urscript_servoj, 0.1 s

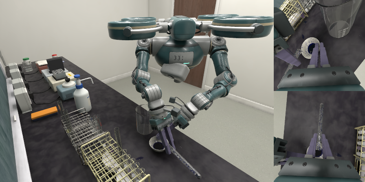R joints 56 4 -28 53 37 -80 155, 516 -70 47, 32 32 -89, 71 -71 0, 16. L joints 56 7 -66 62 77 -47 122, 432 -110 31, 21 -71 -68, -96 0 -29, 4. Torso joints 564. Camera 958 -132 530, -88 -12 -46, -11 99 -4
servoj([0.9856, 0.0736, -0.4811, 0.9202, 0.6464, -1.3917, 2.6988]) # right
rq_move(205) # right
servoj([0.9689, 0.1172, -1.1597, 1.0875, 1.3370, -0.8175, 2.1235]) # left
rq_move(241) # left
set_torso([0.564])

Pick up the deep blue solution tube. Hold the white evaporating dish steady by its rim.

servoj([0.9849, 0.0740, -0.4809, 0.9217, 0.6466, -1.3921, 2.6992]) # right
rq_move(216) # right
servoj([0.9695, 0.1157, -1.1598, 1.0848, 1.3384, -0.8195, 2.1234]) # left
rq_move(255) # left
